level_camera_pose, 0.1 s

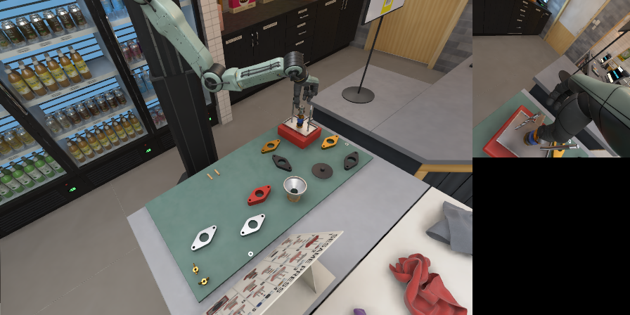R 253 645 957, 2 100 -2, 70 0 71, 51, tips 22 18 149, 31 87 150, 8 87 150, -13 48 79. Base. Camera 1685, -7 72 69, 100 10 0
R563661489502600498570500571051t500500500i500500500m500500500r500500500 B500500500

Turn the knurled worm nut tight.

R567661490502600498570500571033t499508499
